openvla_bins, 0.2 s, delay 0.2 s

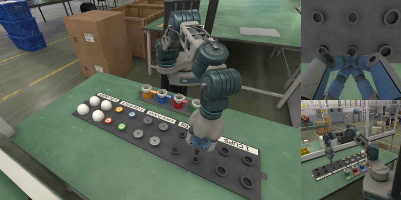R 177 158 528, 3 76 65, 29 62 -73, 1, tips 0 -10 158, 10 0 158, 0 9 159, -10 0 158. Base. Camera 575, -3 -75 -66

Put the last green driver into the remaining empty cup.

136 98 148 128 128 128 0 128 129 127 127 128 128 129 127 127 129 128 127 128 128 128
